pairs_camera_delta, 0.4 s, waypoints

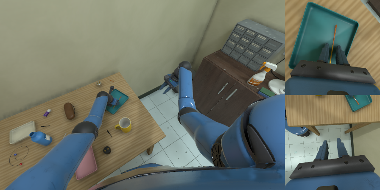R 150 -34 890, -48 60 64, -57 -77 29, 30. L -216 61 1013, 18 22 96, 91 34 -25, 26. Base. Camera 1640, 0 -58 -81

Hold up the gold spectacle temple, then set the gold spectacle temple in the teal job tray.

R: position x=+0 y=+0 z=+0 | L: position x=-4 y=-17 z=-39 | base forward=+0 left=+0 turn_left=+0.0
